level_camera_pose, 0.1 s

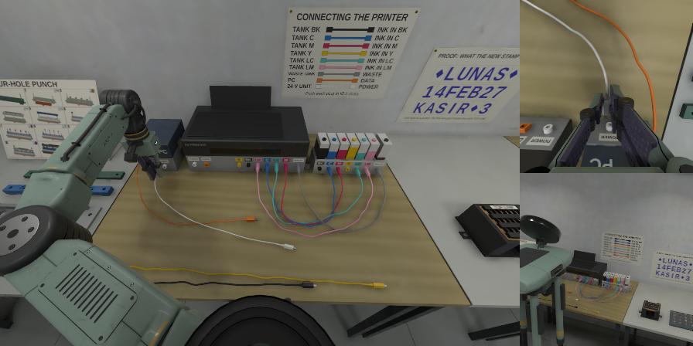R -348 499 499, 2 100 -1, -100 1 -1, 11. Base. Head 0 45. Camera 570, 0 71 71, 100 0 0
R413625375502600499400501499011 B500500500 E500500

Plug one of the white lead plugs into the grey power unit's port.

R410630381500600500400500502000
